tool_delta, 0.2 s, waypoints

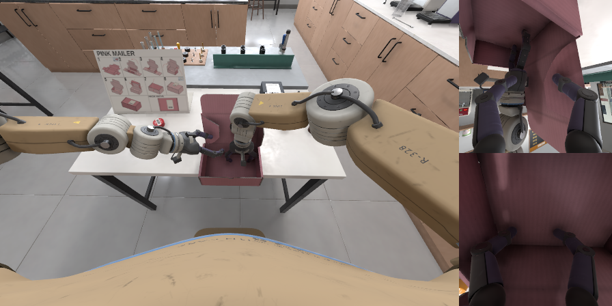R 45 576 350, -1 100 8, -100 -1 1, 63, tips 0 -40 146, 0 39 147. L -53 446 343, 65 61 45, -57 0 82, 61, tips 0 37 146, 0 -40 146. Base. Head 0 56. Camera 595, 0 83 56, 100 0 0

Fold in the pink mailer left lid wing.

R501500507501500500505t500501501i500507502 L486514516493499496501t500502500i500500500 B500500500 E500500
